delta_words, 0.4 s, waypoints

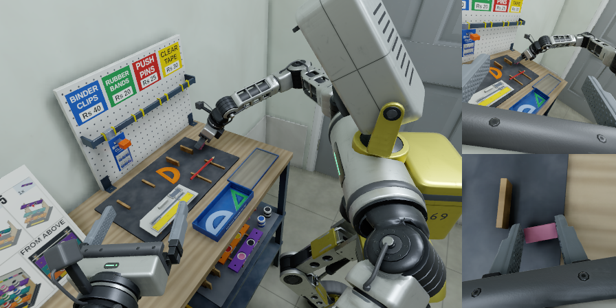R -155 677 904, -55 82 17, 30 0 95, 38. L -151 349 289, 6 7 100, 99 -11 -5, 110. Base. Camera 712, -3 63 77, 100 5 0

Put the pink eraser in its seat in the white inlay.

R left 6 up 39 near 55 cw 3 close 3 L right 0 B500500500
